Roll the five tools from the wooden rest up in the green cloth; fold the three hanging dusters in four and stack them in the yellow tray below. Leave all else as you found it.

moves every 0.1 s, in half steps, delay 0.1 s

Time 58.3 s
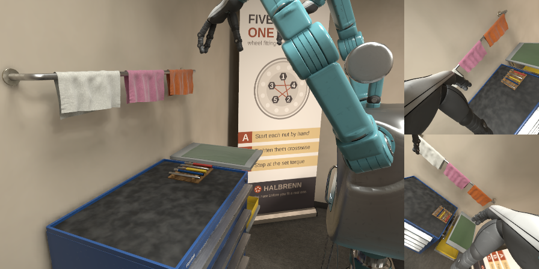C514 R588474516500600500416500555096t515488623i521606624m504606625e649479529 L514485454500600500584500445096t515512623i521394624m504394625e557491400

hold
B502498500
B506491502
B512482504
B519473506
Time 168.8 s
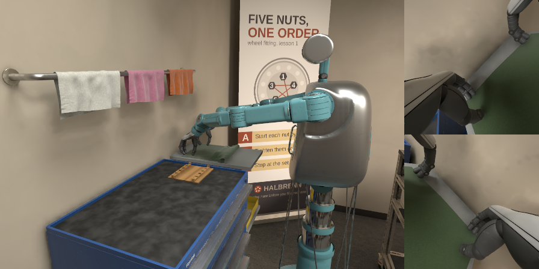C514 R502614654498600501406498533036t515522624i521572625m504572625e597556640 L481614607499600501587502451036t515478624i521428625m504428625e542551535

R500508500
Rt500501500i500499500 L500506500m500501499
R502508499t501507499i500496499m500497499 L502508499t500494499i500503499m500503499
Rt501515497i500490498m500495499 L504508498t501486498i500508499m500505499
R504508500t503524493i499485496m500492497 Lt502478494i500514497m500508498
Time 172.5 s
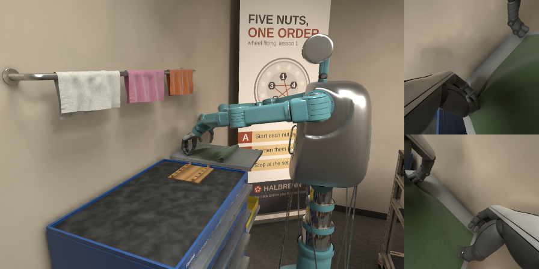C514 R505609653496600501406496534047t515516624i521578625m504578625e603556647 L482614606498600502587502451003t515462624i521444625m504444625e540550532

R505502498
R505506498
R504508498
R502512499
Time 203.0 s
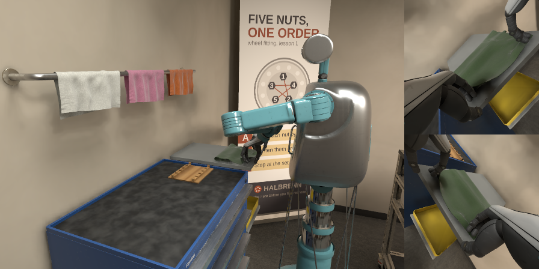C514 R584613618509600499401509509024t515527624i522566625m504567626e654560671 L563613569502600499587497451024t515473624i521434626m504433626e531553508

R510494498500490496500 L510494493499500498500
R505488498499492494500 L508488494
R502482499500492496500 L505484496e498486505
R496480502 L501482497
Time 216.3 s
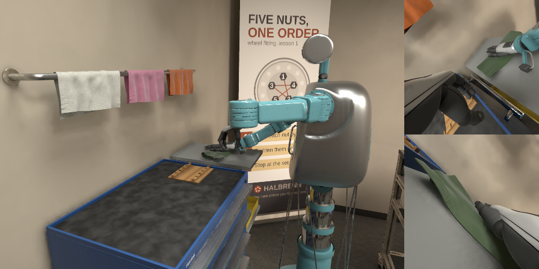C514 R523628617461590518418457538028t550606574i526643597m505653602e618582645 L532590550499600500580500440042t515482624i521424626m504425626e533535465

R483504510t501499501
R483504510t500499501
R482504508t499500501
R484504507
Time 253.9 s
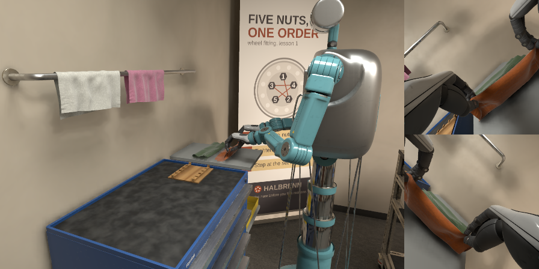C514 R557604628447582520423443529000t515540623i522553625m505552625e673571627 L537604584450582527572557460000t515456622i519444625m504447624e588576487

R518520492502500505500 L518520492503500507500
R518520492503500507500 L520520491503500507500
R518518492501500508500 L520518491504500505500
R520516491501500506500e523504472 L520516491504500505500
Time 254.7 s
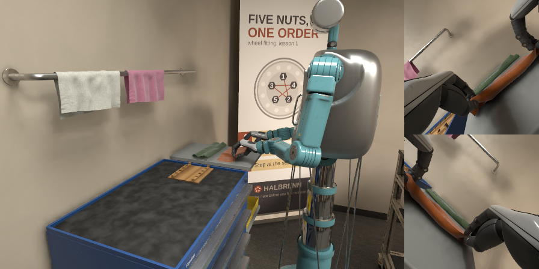C514 R565610625439576523429435527000t515540623i522553625m505552625e683574615 L545611580443576532567565463000t515456622i519444625m504447624e594577483

R511506495502500504500e510500484 L511506495
R507504497e507500490 L507504497501500502500
hold
hold
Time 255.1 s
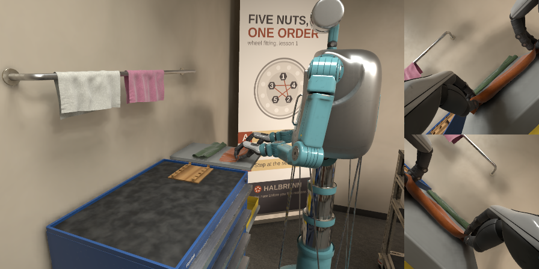C514 R567611624438575524430433526000t515540623i522553625m505552625e684574613 L547612579442575532565567464000t515456622i519444625m504447624e595577483

L500500500
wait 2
Rt502514494i498491496m499498498 Lt502488495i501509496m500500499
Rt501498499i499505499m499509500 Lt501506500i501497499m500491501
Rt500486501i499514500m499512500 Lt500518502i501488501m500487501
Rt500483502i500517501m500514501 Lt499520502i501486501m500485501
Rt500485502i500514501m500511501 Lm500490501
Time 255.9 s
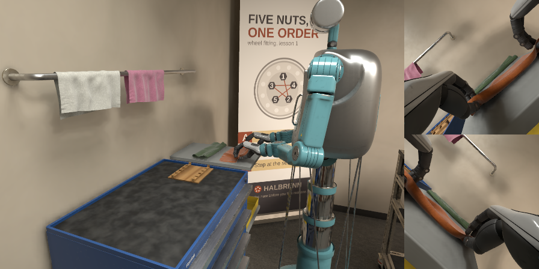C514 R567611624438575524430433526018t515531624i521564625m504563625e684574613 L547612579442575532565567464019t515469624i521435625m504436625e595577483

Rt500493501i500506501 Lt500507501i500496500
Ri500501500
Rt500496500i500499500 Lt500504501
Lt500505501
Rt500495500
Rt500495501m500499500 Lt500505501
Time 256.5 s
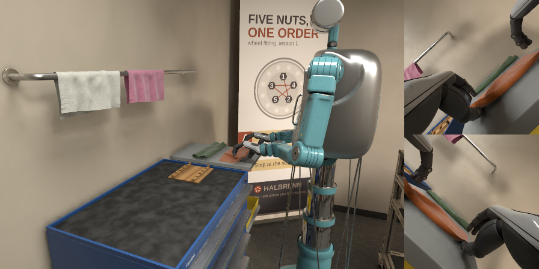C514 R567611624438575524430433526029t515526624i521569625m504570625e684574613 L547611579442575532565567464028t515474624i521431625m504431625e595577483

R500500500 L502500499t500506501
Rt500495501
R502498499t500495501 L502500499500498500500
Rt500495501 L500500500t500505500
Rt500495501 L500498500t500505500
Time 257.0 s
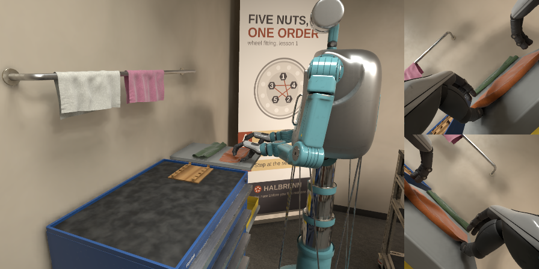C514 R567611624438575524430433526030t515524624i521569625m504569625e685573613 L547611579441575532566567465030t515475624i521431625m504431625e596577483

R499498498
L502498499
R504498498 L504498498
R507498497497498499500 L507498497
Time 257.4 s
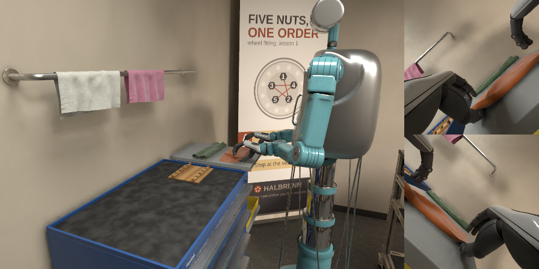C514 R568610624438575524430433526032t515523625i521569625m504569625e685573613 L547610579442575532566567465033t515478624i521431625m504431625e596577483

R511498495t500498500 L511498495499500498500t500501501
R513498494498500496500 L515496493498500496500
R516496493499500494500 L516496493498500495500t500499500
R518496492498500495500t500501500 L518498492498500495500t500497499
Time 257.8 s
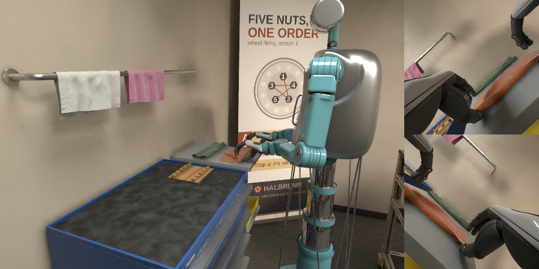C514 R570610622440577522428436527033t515521625i521569625m504569625e687572614 L550610578443576531567565464034t515479625i521431625m504431625e597577481

R520498491498500495500t500503500 L518498492498500495500
R518498492498500495500 L518498492498500495500t500498500
R516494493499500492500 L518494492497500493500t500499500
R513490494499500492500 L515490493494500492500
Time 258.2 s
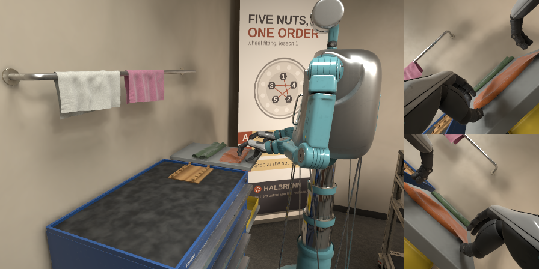C514 R575609620443580521425440528031t515524625i521569625m504569625e690571616 L554609576447580530570561462031t515476624i521431625m504431625e600577479

R507480497496502491500 L507482497494500492500e497500497
R502474499495500489500 L502474499495500489500
R496466502493500485500 L496466502493500485500
R493458503494500483500 L493458503491500484500
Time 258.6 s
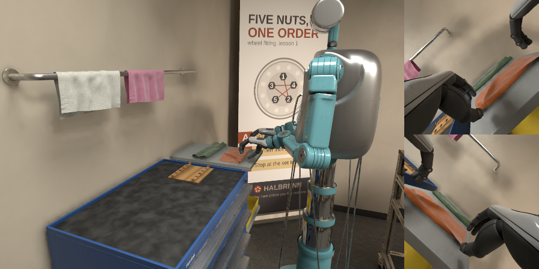C514 R576604620450585518421447530030t515524625i521569625m504569625e689569623 L555604575454585526575553460031t515476624i521431625m504431625e599577479

R493456503494500483500 L491454504491500484500
R491456504494500483500 L491456504491500484500
R491454504493500484500 L491456504491500484500
R491456504493500484500 L491456504493500485500
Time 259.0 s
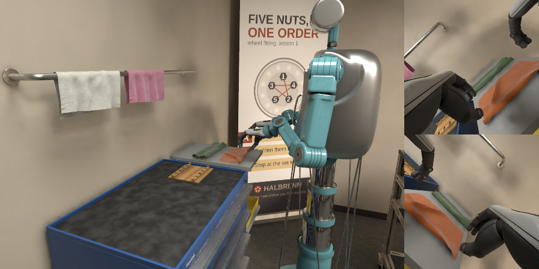C514 R574595621461591515415459532030t515524625i521569625m504569625e683568631 L554595576464591520580541456031t515476624i521431625m504430625e596577484

R493462503495500485500 L493462503494500487500e480498529
R494468501496498486500 L495468502493500490500
R496476500496498491500 L496476502494500492500
R496484502498500495500 L496484502498500495500
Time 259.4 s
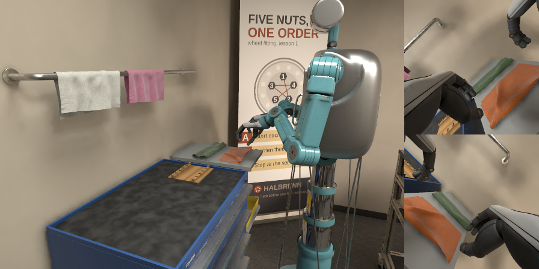C514 R573588621470595511411468533030t515524625i521569625m504569625e676567636 L553588576472595516583533455031t515476624i521431625m504430625e593577489

hold
L500498500
hold
hold
R498500501500496500500t500498500i500502500m500503500 L497498499499500498500t500503500i500497500m500497500
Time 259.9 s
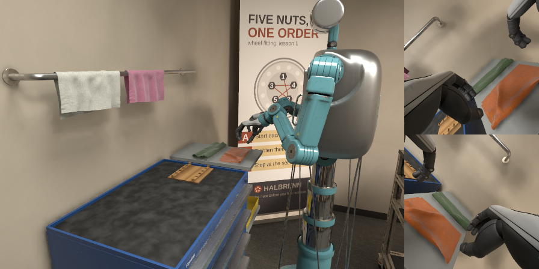C514 R573587621471595511411469533030t515524625i521569625m504569625e675567636 L553587576472595516583532455031t515476624i521431625m504430625e593577490

R496502500501492497500t500492500i500508500m500508500 L495498494
R490502498501488497500t500487500i500513500m500514500 L491496489
R489504494500482496500t500483500i500517500m500516500e487482530 L489494485499500498500
R485504491502474495500t500486500i500513500m500513500 L485490481499502498500
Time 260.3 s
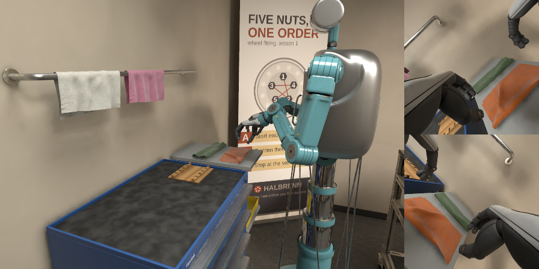C514 R572588620472595509408470527049t515515625i521579626m504579625e673565640 L552587575473595515584531454036t515479624i521428625m504428625e592577488

R481506493503468492500 L480488476497502499500
R479508492503464492500 L477488473497502497500
R478508490500464491500 L479488472
R478508490500464491500 L479488472499502498500
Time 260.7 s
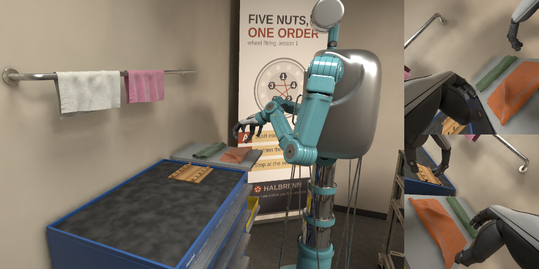C514 R568589619475597505403475504070t515504625i521589626m504589625e668560648 L547584569475596514583528453036t515479624i521428625m504428625e589576484

R478506490501462493500 L480488474498502496500
R479506492503462492500 L479486472498502496500
R478506490502464490500 L479486472498502496500
R478506490500464491500 L479488472e477490478
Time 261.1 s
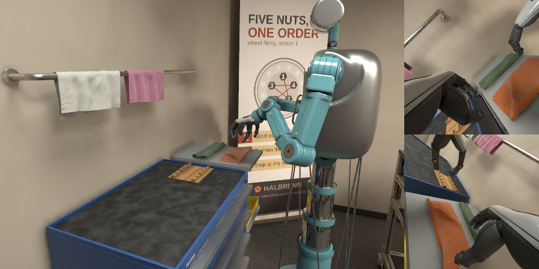C514 R564591616481598501404482477070t515504625i521589626m504589625e660554654 L543581564477596514583526451036t515479624i521428625m504428625e585574480

R478506490500464491500 L477488473497502499500e477488478
R478508490503464492500 L477486473497502497500e479488479
R477506488501464493500 L479488472498502496500e482488480
R479508488500464491500 L479488472498502496500
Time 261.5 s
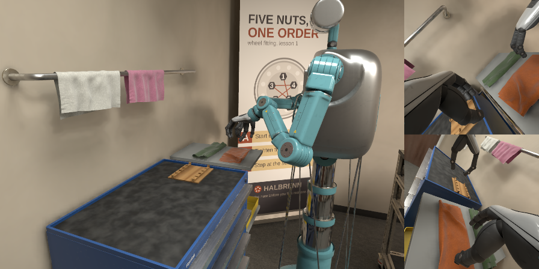C514 R559592614487599498413488452070t515504625i521589626m504589625e650549656 L539579558480597512583524450036t515479624i521428625m504428625e581572475

R478508490502464490500 L479488472
R478508490503464492500 L480488474499502498500
R479510488503464492500 L482490475498502496500
R478516486502466495500 L485490481
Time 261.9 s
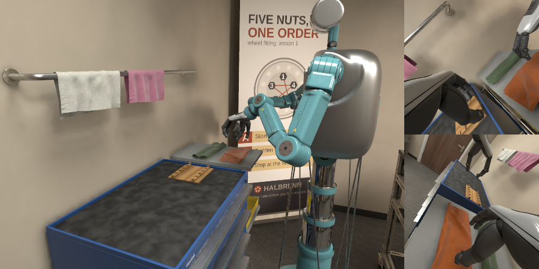C514 R555594612494600497428494431070t515504625i521589626m504589625e639547655 L534576552482598512583522448036t515479624i521428625m504428625e577569471

R478520486502468495500 L487492486
R482526484503470497500 L491494491
R481530482503472497500 L495498494
R483534481504476498500
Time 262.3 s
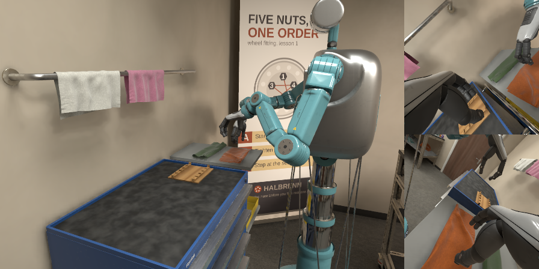C514 R551599609498600498446497416070t515504625i521589626m504589625e629547649 L532575549482598511583521448036t515479624i521428625m504428625e576568469

R484534483504480498500
R490532487504484498500
R491526491502488499500
R496524495502492499500
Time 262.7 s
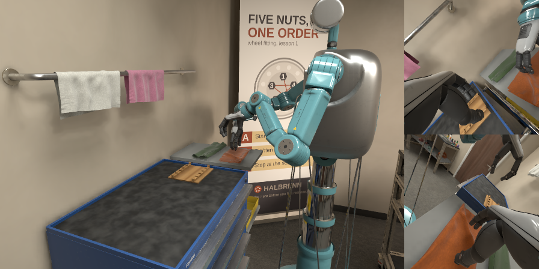C514 R548606605500600500458500409070t515504625i521589626m504589625e623548644 L532575549482598511583521448036t515479624i521428625m504428625e576568469

R497522499
R499520498
R500518500
R500514500
